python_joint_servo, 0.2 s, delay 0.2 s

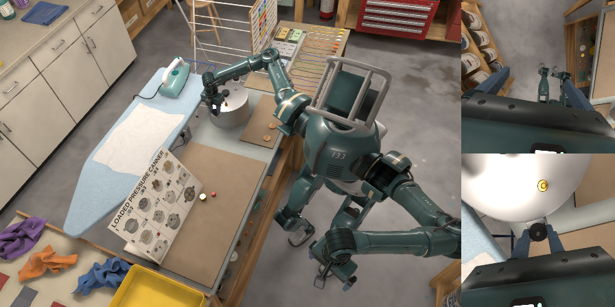R joints 78 124 -92 95 -84 78 -52, 141 -661 164, 0 0 -100, -38 93 0, 33. L joints 138 49 -116 91 -60 103 -142, 440 288 422, -1 0 -100, 0 -100 0, 110. Torso joints 387. Base. Camera 773 409 1409, -33 -51 -79, -76 65 -11
right.servo_j([1.368, 2.167, -1.605, 1.655, -1.471, 1.359, -0.914])
right.gripper.move(0.033)
left.servo_j([2.409, 0.864, -2.016, 1.584, -1.044, 1.790, -2.482])
left.gripper.move(0.110)
torso.move(0.387)
base.move(0.000, 0.000, 0.000)

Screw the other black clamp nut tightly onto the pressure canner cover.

right.servo_j([1.322, 2.163, -1.590, 1.653, -1.449, 1.341, -0.007])
right.gripper.move(0.025)
left.servo_j([2.410, 0.864, -2.016, 1.584, -1.043, 1.791, -2.483])
